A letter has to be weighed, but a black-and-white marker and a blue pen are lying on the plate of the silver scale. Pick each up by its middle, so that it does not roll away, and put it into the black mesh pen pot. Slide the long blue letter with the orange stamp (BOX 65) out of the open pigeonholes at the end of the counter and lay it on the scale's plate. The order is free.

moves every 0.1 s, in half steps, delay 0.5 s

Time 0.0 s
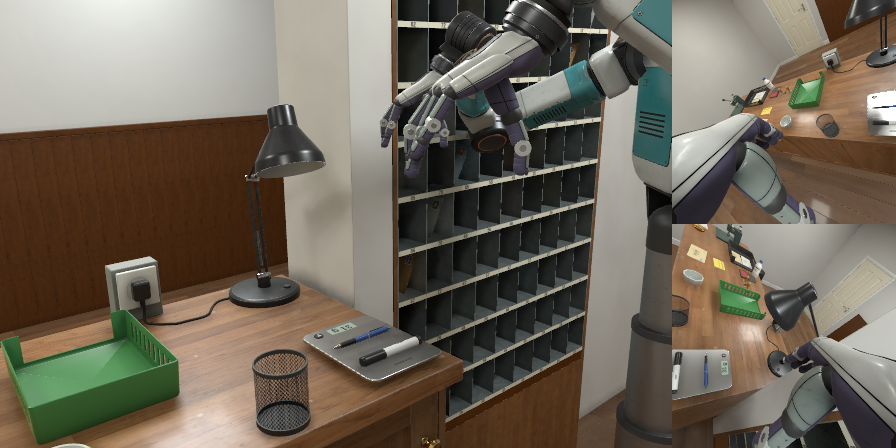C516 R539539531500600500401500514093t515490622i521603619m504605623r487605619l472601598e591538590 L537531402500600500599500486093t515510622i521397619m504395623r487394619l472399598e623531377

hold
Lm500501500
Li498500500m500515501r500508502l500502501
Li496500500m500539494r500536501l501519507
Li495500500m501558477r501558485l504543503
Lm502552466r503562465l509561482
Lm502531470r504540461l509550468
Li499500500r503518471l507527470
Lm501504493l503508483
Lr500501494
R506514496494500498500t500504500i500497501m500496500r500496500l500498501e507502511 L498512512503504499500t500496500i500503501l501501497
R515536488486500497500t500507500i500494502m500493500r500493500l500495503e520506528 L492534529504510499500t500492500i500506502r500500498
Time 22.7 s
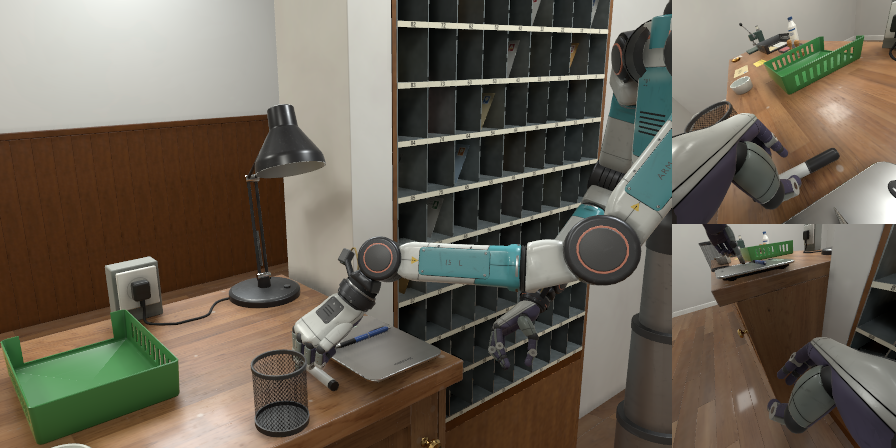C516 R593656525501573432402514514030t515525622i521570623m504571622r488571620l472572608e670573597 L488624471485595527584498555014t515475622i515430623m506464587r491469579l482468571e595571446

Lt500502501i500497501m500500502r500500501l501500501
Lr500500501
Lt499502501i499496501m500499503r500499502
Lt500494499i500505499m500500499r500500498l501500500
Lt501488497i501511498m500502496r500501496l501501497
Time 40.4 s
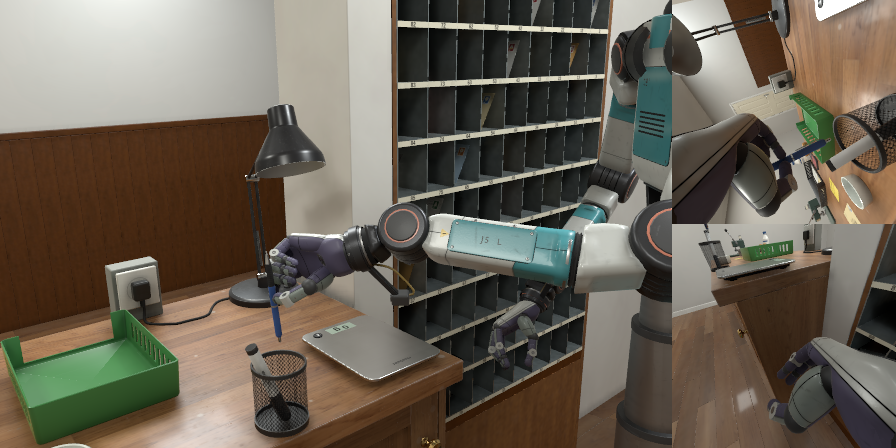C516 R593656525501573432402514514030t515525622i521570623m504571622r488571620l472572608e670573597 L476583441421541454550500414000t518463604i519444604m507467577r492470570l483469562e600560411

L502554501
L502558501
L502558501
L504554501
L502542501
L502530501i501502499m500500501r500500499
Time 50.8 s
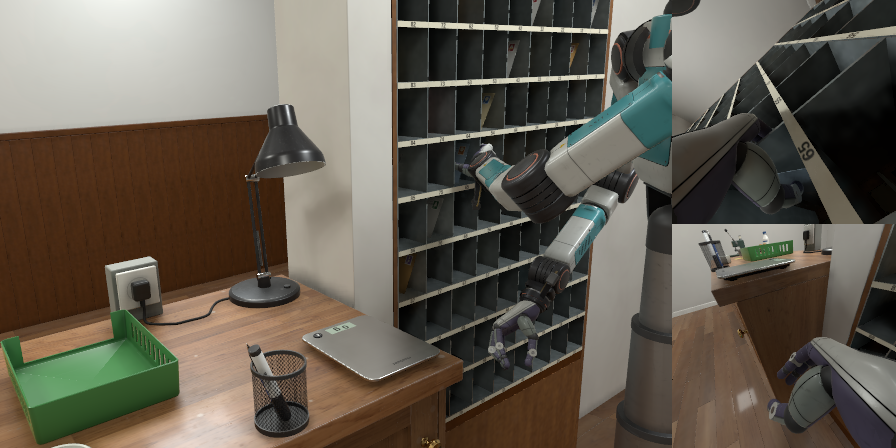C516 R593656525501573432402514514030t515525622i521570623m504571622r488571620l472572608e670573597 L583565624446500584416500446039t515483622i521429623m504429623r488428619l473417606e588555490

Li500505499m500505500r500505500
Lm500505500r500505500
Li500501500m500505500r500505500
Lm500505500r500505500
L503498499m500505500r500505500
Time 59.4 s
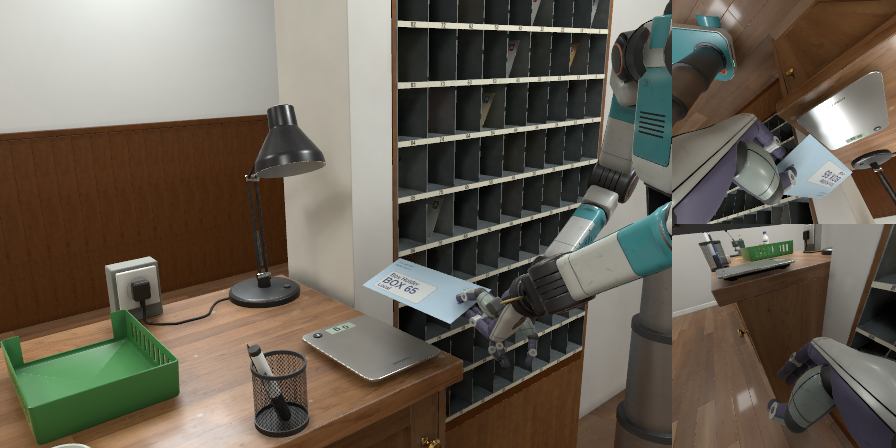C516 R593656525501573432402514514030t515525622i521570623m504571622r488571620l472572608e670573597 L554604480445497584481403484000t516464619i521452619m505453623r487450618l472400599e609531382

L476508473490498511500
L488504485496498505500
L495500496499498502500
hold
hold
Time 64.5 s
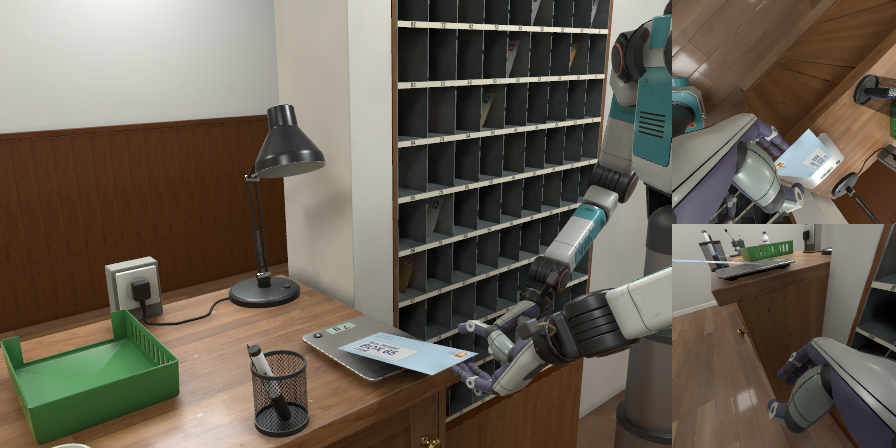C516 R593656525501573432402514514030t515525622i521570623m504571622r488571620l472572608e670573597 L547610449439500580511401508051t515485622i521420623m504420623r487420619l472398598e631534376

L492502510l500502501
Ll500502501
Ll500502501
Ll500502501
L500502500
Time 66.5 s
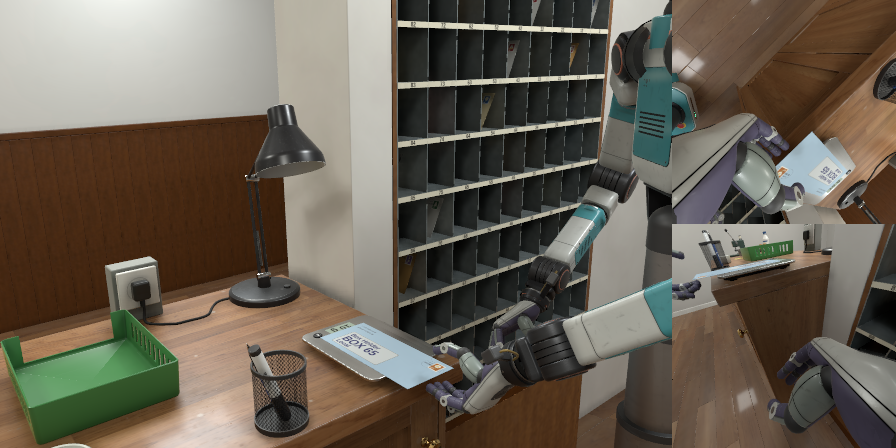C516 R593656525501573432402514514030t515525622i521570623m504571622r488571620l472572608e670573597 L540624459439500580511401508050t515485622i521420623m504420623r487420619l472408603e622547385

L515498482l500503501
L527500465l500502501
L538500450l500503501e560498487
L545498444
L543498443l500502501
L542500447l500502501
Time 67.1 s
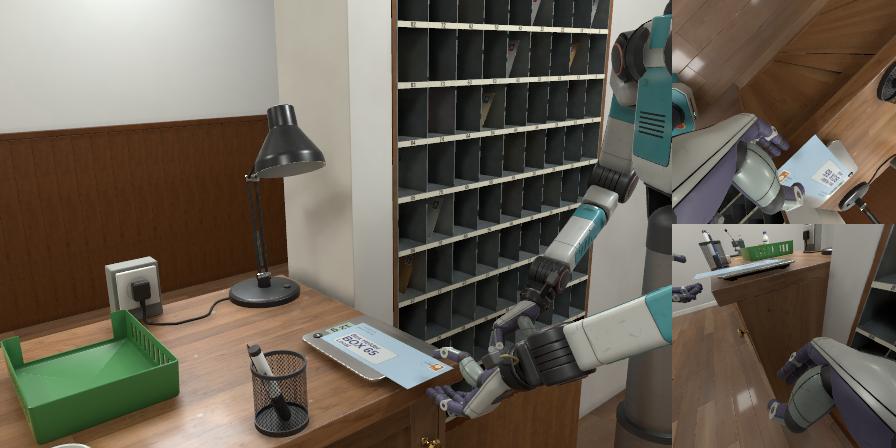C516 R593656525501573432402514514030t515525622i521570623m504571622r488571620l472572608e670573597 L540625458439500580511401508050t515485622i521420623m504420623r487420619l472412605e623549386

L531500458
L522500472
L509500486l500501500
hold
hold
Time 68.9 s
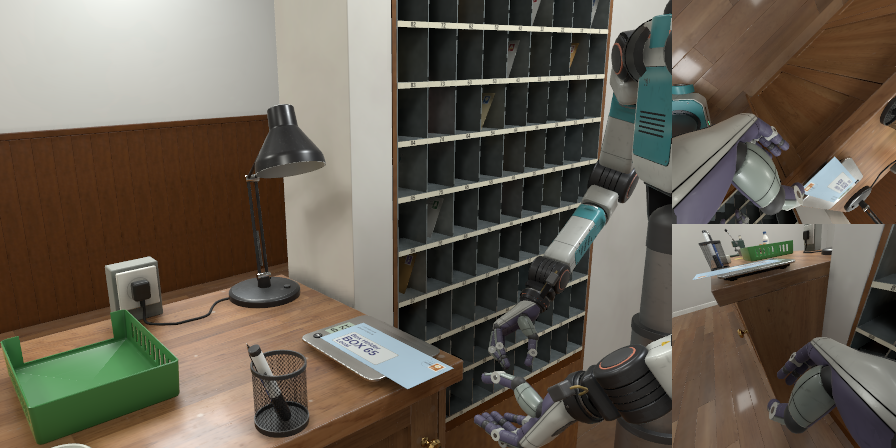C516 R593656525501573432402514514030t515525622i521570623m504571622r488571620l472572608e670573597 L555625438439500580511401508050t515485622i521420623m504420623r487420619l473420607e645547382

hold
hold
hold
hold
hold
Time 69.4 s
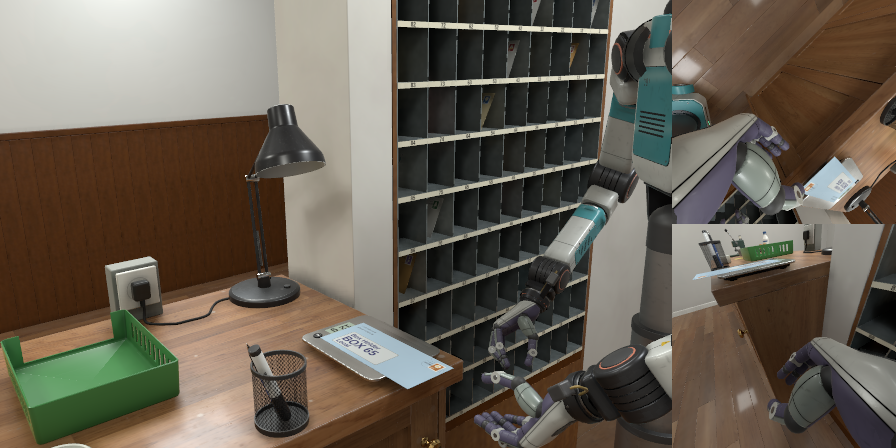C516 R593656525501573432402514514030t515525622i521570623m504571622r488571620l472572608e670573597 L555625438439500580511401508050t515485622i521420623m504420623r487420619l473418606e645547382

done
